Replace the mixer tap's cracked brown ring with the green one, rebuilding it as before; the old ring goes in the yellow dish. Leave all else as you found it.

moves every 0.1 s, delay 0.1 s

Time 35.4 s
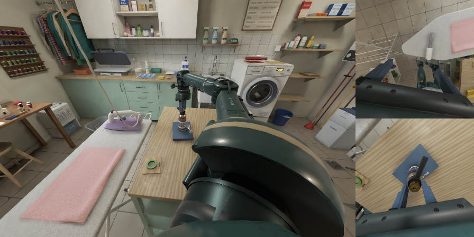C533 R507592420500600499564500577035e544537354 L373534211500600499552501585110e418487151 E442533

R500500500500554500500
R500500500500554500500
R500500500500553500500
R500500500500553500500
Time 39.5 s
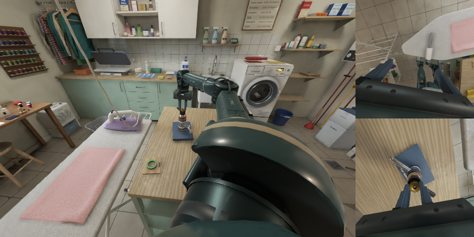C533 R507591420500600500400500503024e544537354 L373534211500600499552501585110e418488151 E442533

R500501500500475500500
R500501500500488500500
hold
hold
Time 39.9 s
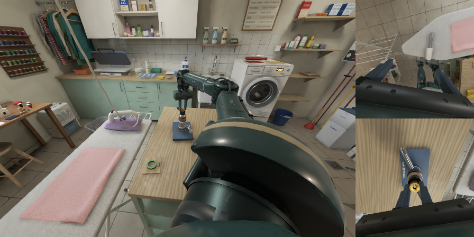C533 R507591420500600500404500471024e544537354 L373534211500600499552501585110e418488151 E442533

hold
R501491500
R500482499
R497477498500501500500
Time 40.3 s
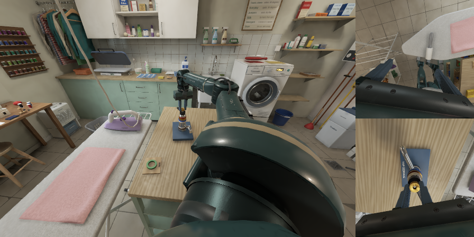C533 R508589420500600500404500471024e544536354 L373534211500600499552501585110e418488151 E442533

R493481495500504500500
R485497489500511500500
R478515483500518500500
R473529479499525500500
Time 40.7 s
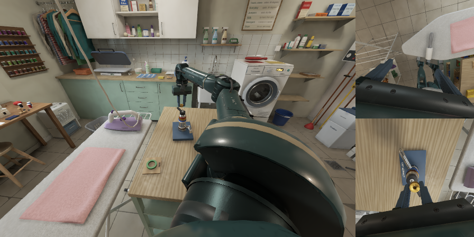C533 R503585417500600500402500481024e545536354 L373534211500600499552501585110e418488151 E442533

R471536478499531500500
R471540478500536500500e497505501 Le500500500
R472541479500539501500e494504501
R474542481500540501500
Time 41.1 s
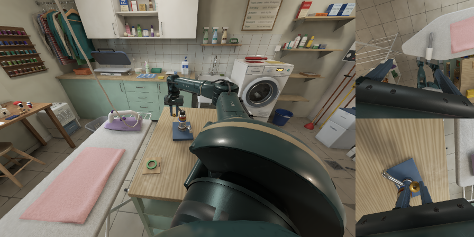C533 R491601407501600500404501528024e544539354 L373534211500600499552501585110e418488151 E442533

R477545482500539500500
R481548485500536500500
R484548488500532500500
R490543492501525500500
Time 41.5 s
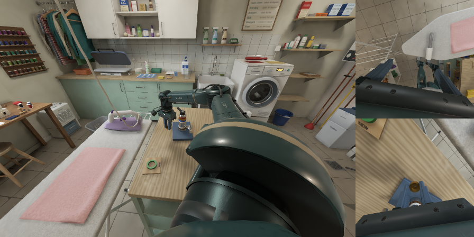C533 R482620400500600499432501574024e537544355 L373534211500600499552501585110e418488151 E442533

R495534496501517501500
R499524499500509501500
R500517500
R499511500
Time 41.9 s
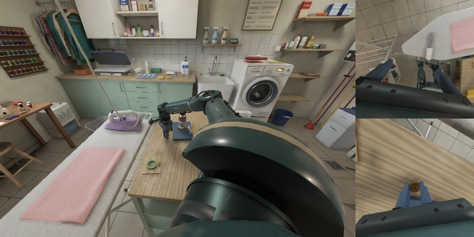C533 R480634398500600499450500587024e533548355 L373534211500600499552501585110e418488151 E442533

R499507500
hold
hold
hold
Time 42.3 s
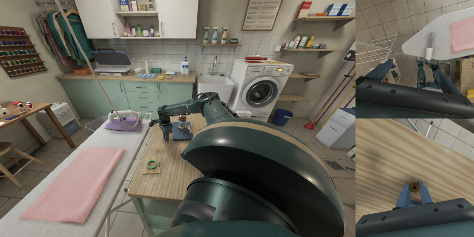C533 R480636398500600499450500587024e532549355 L373534211500600499552501585110e418488151 E442533

R501501500501500500517
hold
R500500500500500500500
hold
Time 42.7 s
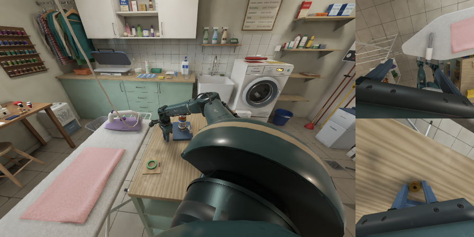C533 R480637398500600500450500587041e533549355 L373534211500600499552501585110e418488151 E442533

hold
hold
R500493500500501500500
R500481500500503500500
R501467501500510500511
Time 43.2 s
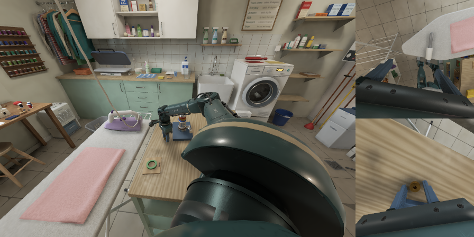C533 R480635398500600500451500587041e534548355 L373534211500600499552501585110e418488151 E442533

R502457502500520500500
R505452504500530500500
R507451505499536500500
R511452508499539500500
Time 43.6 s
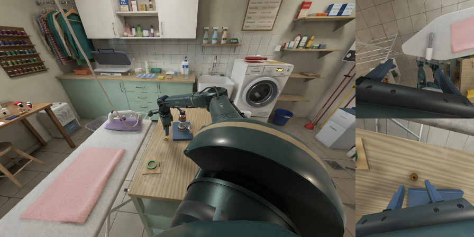C533 R481616399500600500482500598052e540542355 L373534211500600499552501585110e418488151 E442533

R515454511500542500500e510486498 Le501500500
R519458515500543500500
R523462518499542500500
R529468522499540500500
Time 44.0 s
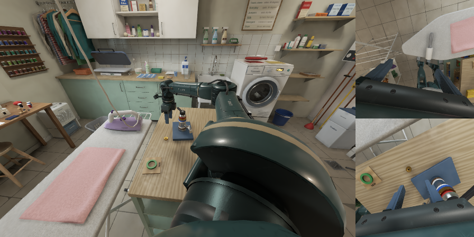C533 R488597405499600500542500591052e544537354 L373534211500600499552501585110e418487151 E442533

R533475525500538499500
R533483525500532499500
R529490522500524500500
R522495517500516500500
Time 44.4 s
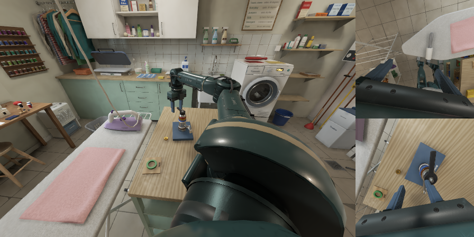C533 R502587415500600499581500558052e545535354 L373534211500600499552501585110e418487151 E442533

R516497512500509499500
R510499508
R504500504501501500500
R501500501
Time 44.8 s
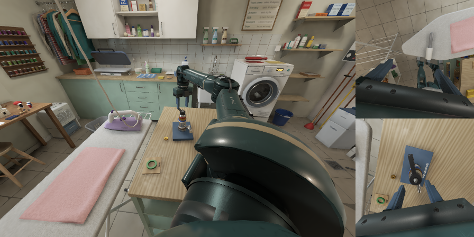C533 R508586420500600499588500548052e544535354 L373534211500600499552501585110e418487151 E442533

hold
hold
R500510500
R500520500
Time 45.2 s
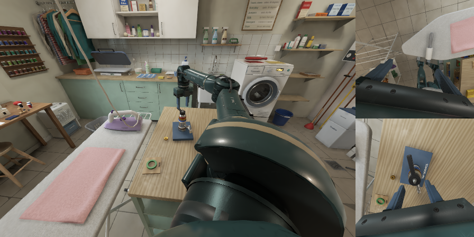C533 R508586420500600500588500548052e544536354 L373534211500600499552501585110e418487151 E442533

R500524500
R500521500
R500515500
R500510500
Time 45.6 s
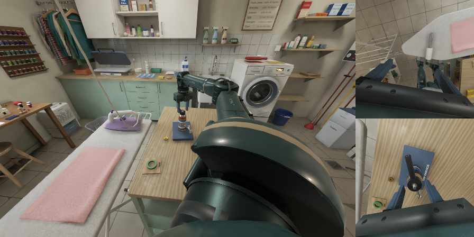C533 R508596420500600500588500548052e544538354 L373534211500600499552501585110e418487151 E442533

R499505500
R500502500
hold
R500500500500500500478
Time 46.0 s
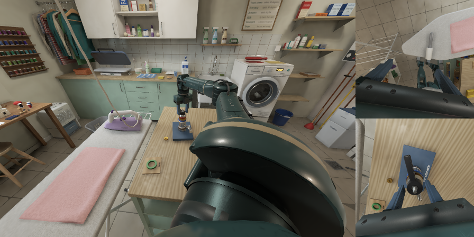C533 R508597420500600500588500548052e544538354 L373534211500600499552501585110e418487151 E442533

hold
hold
hold
hold
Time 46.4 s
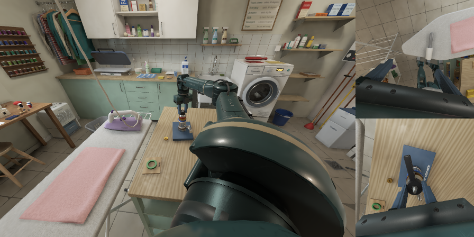C533 R507597420500600500588500548035e544538354 L373534211500600499552501585110e418487151 E442533

hold
R500500500500500500493
R500500500500500500504
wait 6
R500491500
R500480500
R500468500
R499464499
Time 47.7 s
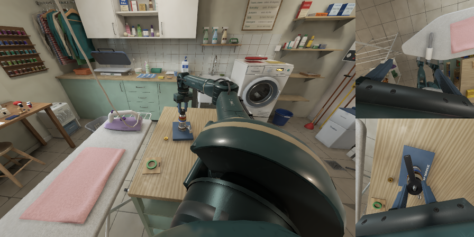C533 R507592420500600500588500548035e544536354 L373534211500600499552501585110e418487151 E442533

R494475492500499500500
R488492485
R482512476500498499500
R477527469499496500500
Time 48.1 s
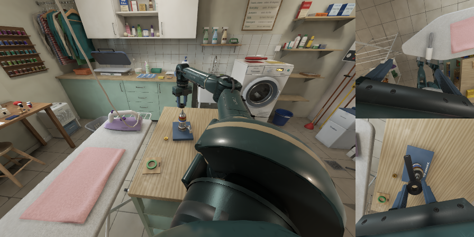C533 R504584416500600501587500549035e548536353 L373534211500600499552501585110e418487151 E442533

R475535465499495500500
R476537466499495500500e508504496
R476538467500495501500e504503499
R476538467500495501500e501504500
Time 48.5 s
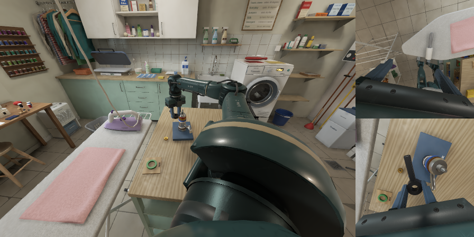C533 R494599401501600500583499555035e551539352 L373534211500600499552501585110e418487151 E442533

R476539467500495500500e495506503
R476540469500495500500e491505503
R478541470500495500500
R480542472500496501500
